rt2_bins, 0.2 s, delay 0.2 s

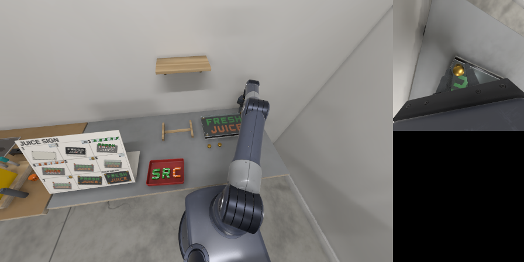R 676 -298 58, 0 0 -100, -74 -67 0, 32. Base. Head -8 52. Camera 16 142 749, 61 -8 -79, -14 -99 0

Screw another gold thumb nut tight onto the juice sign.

0 128 128 128 128 128 129 180 128 128 128 128 128
